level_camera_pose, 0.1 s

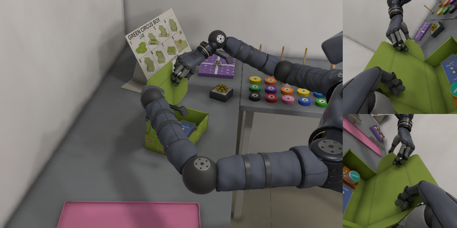R 37 785 1466, -48 88 -3, -60 -35 -72, 30, tips 14 27 123, 23 71 125, 6 72 124, -9 40 61, -21 40 55. L -65 782 1262, -26 88 40, -23 35 -91, 51, tips 13 -7 124, 24 -73 126, 6 -72 125, -10 -40 66, -21 -39 59. Base. Camera 962, 0 54 84, 100 -1 0
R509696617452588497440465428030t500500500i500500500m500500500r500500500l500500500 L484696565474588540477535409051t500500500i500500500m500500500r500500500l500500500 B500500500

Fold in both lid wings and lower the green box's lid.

R510696614457590501431468435013t502512497i500494499m500494499r500500498l500500498 L486696566474590534489532406044t502499500i500507500m500505500
